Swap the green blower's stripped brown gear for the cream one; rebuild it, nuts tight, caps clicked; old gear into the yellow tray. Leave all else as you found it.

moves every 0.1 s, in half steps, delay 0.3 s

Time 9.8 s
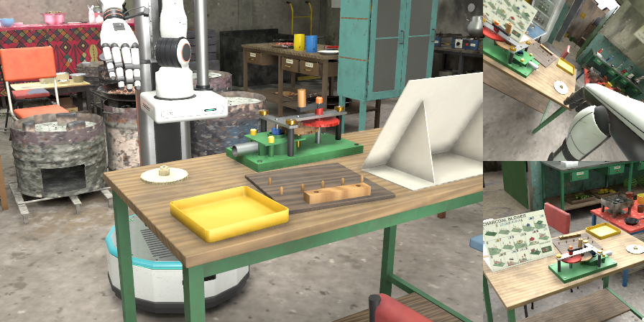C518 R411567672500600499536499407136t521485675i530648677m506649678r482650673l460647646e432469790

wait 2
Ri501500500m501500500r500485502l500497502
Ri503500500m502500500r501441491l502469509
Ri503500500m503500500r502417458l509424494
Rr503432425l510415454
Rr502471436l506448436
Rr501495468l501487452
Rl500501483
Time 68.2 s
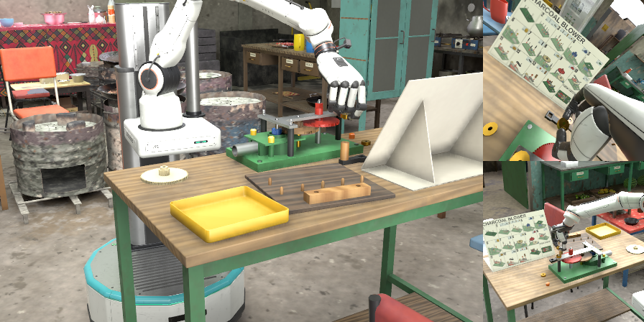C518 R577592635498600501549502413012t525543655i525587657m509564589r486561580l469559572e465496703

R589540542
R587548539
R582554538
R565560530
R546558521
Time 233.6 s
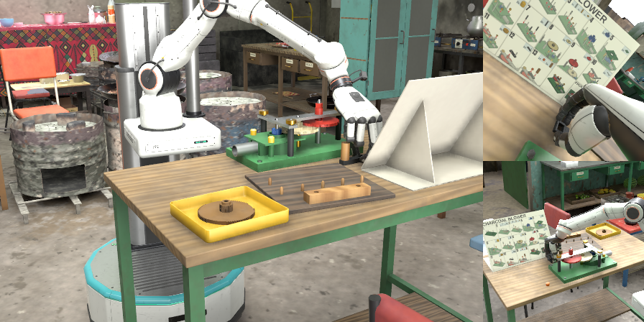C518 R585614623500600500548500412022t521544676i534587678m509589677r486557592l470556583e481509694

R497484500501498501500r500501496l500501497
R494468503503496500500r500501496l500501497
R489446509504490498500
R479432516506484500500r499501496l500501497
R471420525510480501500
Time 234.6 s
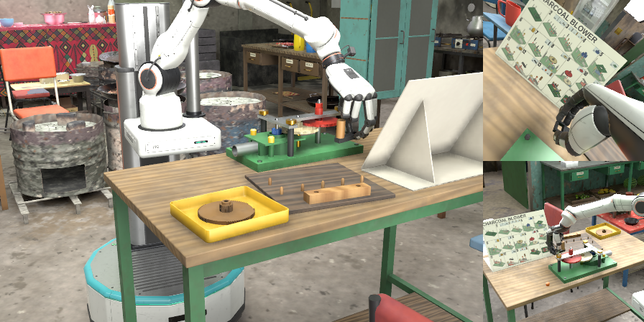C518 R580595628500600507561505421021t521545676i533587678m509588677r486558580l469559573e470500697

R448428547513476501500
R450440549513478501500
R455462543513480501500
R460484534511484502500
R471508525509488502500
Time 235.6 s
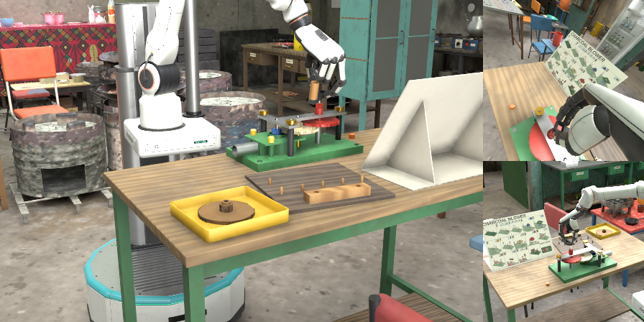C518 R559572649495597522585516450021t521545676i533587678m509588677r485561579l469560572e448488706

R497506503501502501500
R496514504501504501500
R496516502
R499510499499502501500
R499506499
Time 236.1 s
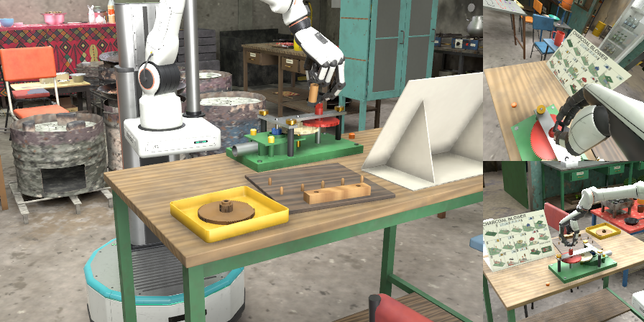C518 R558574649494597523585517450021t521545676i533587678m509588677r485561579l469560572e449488706

R497504500
R496502504
R495500509
R496498510
R496498510499500499500
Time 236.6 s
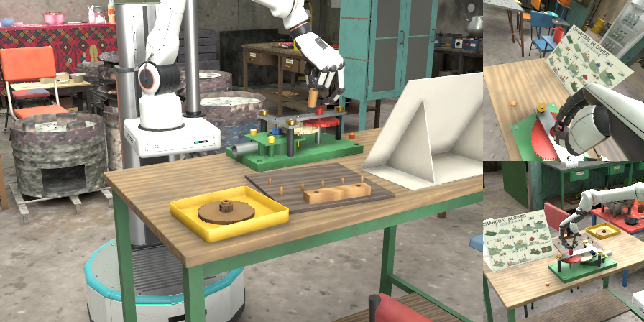C518 R558577649494597524584518449021t521545676i533587678m509588677r485561579l469560572e449489706

R495500509494500497500
R495502509493500496500
hold
hold
Rt507541483i497477491
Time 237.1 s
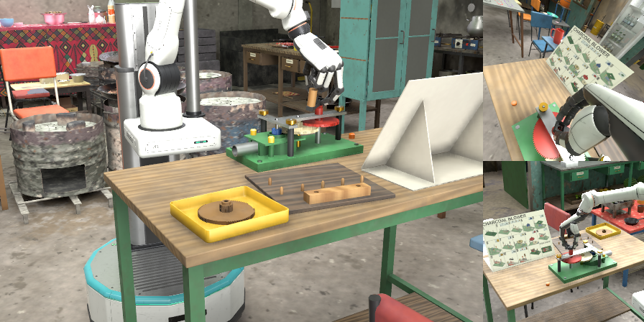C518 R558578651495598521584516449021t521545676i533588678m509589677r485561579l469560572e448488708

hold
R496500504499500501500
R497502506491500498500
R496506507483500495500
R496506507480500495500
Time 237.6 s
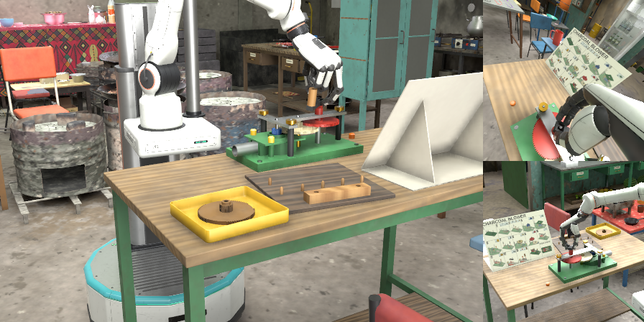C518 R558578651496598519585514448021t521545676i534587678m509588677r485561579l469560572e447487708

R497506506480500495500
R497508503483500495500
R497506503490500496500
R497504503
hold
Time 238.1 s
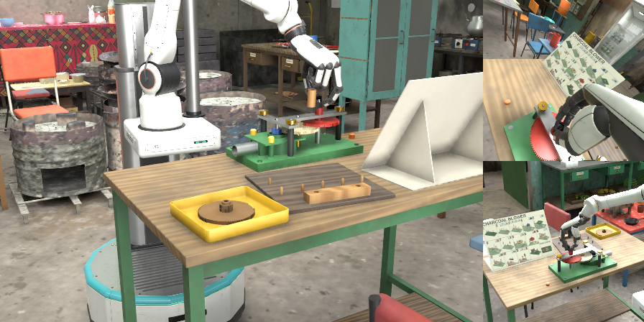C518 R558580651499600505585504447021t521545676i535587678m509588677r485561579l469560572e443486713

hold
R497502500t503522493i497488496m500490496
Rt499500500i500499500m500499500
Rt500499500i500501500m500501500
R497500500t500499500i501502500m500502500
R497498500t501499500i500502500m500502500
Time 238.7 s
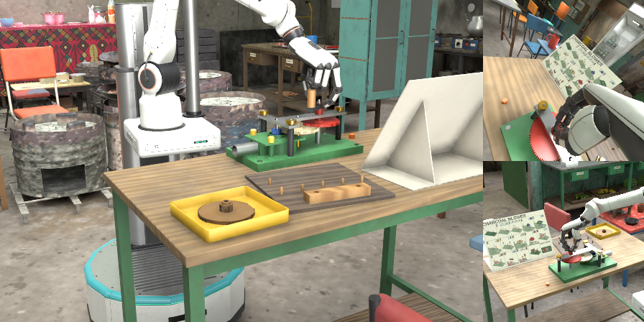C518 R558581651501600501585500447022t521544676i534587678m509588677r485561579l469560572e441485714

R497492500t500498500i500503500m500503500
R497474500t500492500i499509500m500509500r500498505l501497503
R500456503t500497500i499503500m500503500r500499505l500498504
R510454512497504500500i499501500r501496506l501497508
R524466527499510501500r500498507
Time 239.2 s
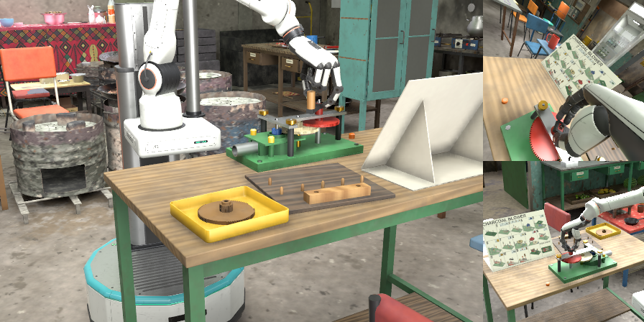C518 R558580651500600501585500447029t521541677i535591678m509592677r485561580l469560573e441485714

R540484548500516500500r500500505l501500504
R554502563500518500500r500501505l501500502
R561518572499520501500r500500503l501500502
R564530575499522501500r500500503l500500502
R563540574500524500500r500499502l500500502
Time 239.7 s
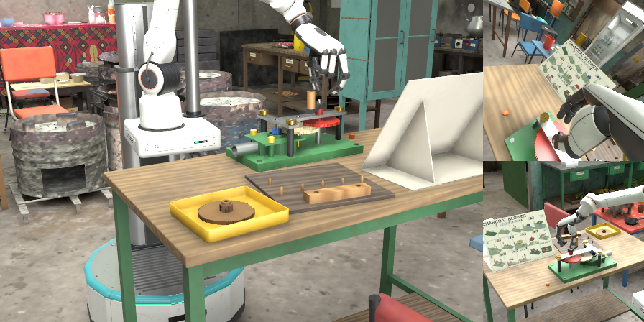C518 R565572659500600501580500440035t521538677i534594678m509594677r486558590l469556581e442485715

R560548571500524497500
R557560566499522499500
R549568559500522500500
R539576547500522500500
R527576533499518499500
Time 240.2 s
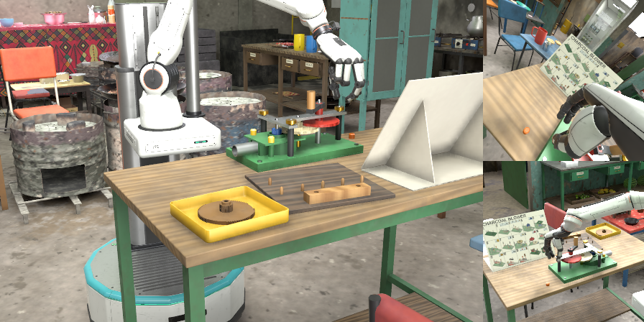C518 R582582678500600500565500424035t521538677i534594678m509594677r486557594l469556584e457489717

R515564519500514497500
R506544508501510499500
R499520501
hold
hold
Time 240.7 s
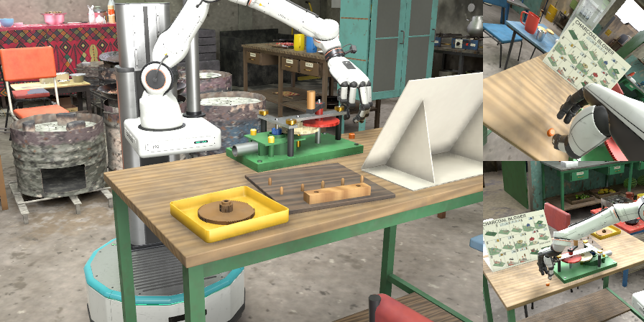C518 R591602688500600500550500414034t521538677i534594678m509594677r486557594l469556584e473498720

hold
R499512499499500499500
R497526497t500503500i500497500m500498501
R496538499t500506500i500494500m500496501
R496540499m500495500
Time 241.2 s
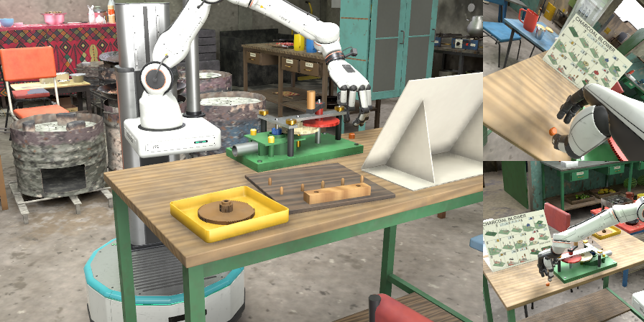C518 R591603688500600500550500413034t521538677i534594678m509594677r486557594l469556584e475498720

R496536499t500505500i500494500m500494500
R499524499t500505500i500494500m500494500
R497512500t500505500i500494500m500495500
R497502500t500505500i500494500m500494500
Rt500505500i500494500m500494500
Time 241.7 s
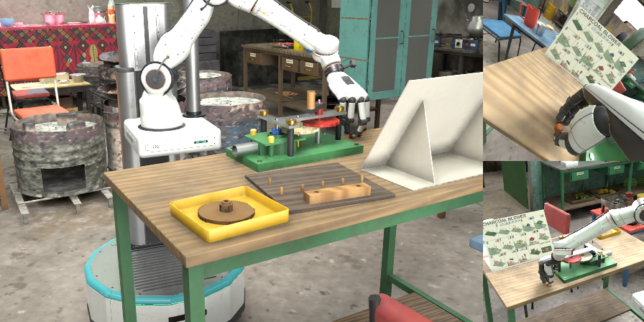C518 R590613687500600500550500413021t521545677i534587678m509588678r486557594l469556584e478501720

Rt500501500i500498500m500494500
R497500500500502500500t501508497i499496498m500497498r500500499l501500499
Rt501516495i498493497m499495496r500500496l501500496
Rt502523492i498491496m499492495
R499500499t502521493r500500496l501501496
